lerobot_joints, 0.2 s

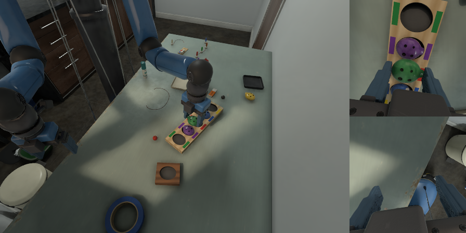R joints -17 29 80 0 -109 17, 577 -65 104, 0 0 -100, 0 -100 0, 94. L joints 25 18 91 0 -110 -77, 498 411 75, 0 1 -100, -79 -62 0, 54. Torso joints 696. Base. Camera 886 267 598, -61 11 -78, 17 99 0
{"right_j1.pos": -16.9, "right_j2.pos": 28.7, "right_j3.pos": 80.4, "right_j4.pos": 0.0, "right_j5.pos": -109.1, "right_j6.pos": 16.9, "right_grip.pos": 100, "left_j1.pos": 24.9, "left_j2.pos": 18.5, "left_j3.pos": 91.0, "left_j4.pos": -0.4, "left_j5.pos": -109.6, "left_j6.pos": -76.8, "left_grip.pos": 57, "t1.pos": 695.8, "forward.pos": 0.0, "left.pos": 0.0, "turn_left.pos": 0.0}

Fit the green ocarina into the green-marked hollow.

{"right_j1.pos": -16.8, "right_j2.pos": 28.7, "right_j3.pos": 80.4, "right_j4.pos": 0.0, "right_j5.pos": -109.0, "right_j6.pos": 16.8, "right_grip.pos": 100, "left_j1.pos": 19.0, "left_j2.pos": 20.8, "left_j3.pos": 87.1, "left_j4.pos": -0.1, "left_j5.pos": -107.9, "left_j6.pos": -70.9, "left_grip.pos": 52, "t1.pos": 695.8, "forward.pos": 0.0, "left.pos": 0.0, "turn_left.pos": 0.0}
